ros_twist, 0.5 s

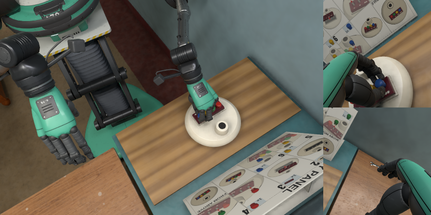R 501 -20 341, 0 0 -100, 100 0 0, 96, tips 15 -12 123, 21 106 124, 4 106 125, -13 107 122, -28 104 102. L 460 304 77, 5 -2 -100, -99 -14 -5, 11, tips 15 -34 124, 24 -60 125, 6 -61 125, -10 -43 56, -22 -42 51. Base. Camera 805 133 863, -48 7 -88, 38 92 -13

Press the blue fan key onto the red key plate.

right_twist: {linear: {x: 0.000, y: 0.000, z: 0.000}, angular: {x: 0.00, y: 0.00, z: 0.00}}
right_gripper: {position: 0.096}
right_thumb: {thumb_x: 0.000, thumb_y: 0.000, thumb_z: 0.000}
right_index: {index_x: 0.000, index_y: 0.000, index_z: 0.000}
right_middle: {middle_x: 0.000, middle_y: 0.000, middle_z: 0.000}
right_ring: {ring_x: 0.000, ring_y: 0.000, ring_z: 0.000}
right_little: {little_x: 0.000, little_y: 0.000, little_z: 0.000}
left_twist: {linear: {x: -0.001, y: 0.001, z: 0.025}, angular: {x: 0.00, y: 0.00, z: 0.00}}
left_gripper: {position: 0.027}
left_thumb: {thumb_x: 0.000, thumb_y: 0.019, thumb_z: 0.001}
left_index: {index_x: 0.001, index_y: -0.017, index_z: 0.001}
left_middle: {middle_x: 0.000, middle_y: -0.017, middle_z: 0.001}
left_ring: {ring_x: 0.001, ring_y: 0.001, ring_z: 0.008}
left_little: {little_x: -0.001, little_y: 0.002, little_z: 0.006}
cmd_vel: {linear: {x: 0.000, y: 0.000}, angular: {z: 0.000}}
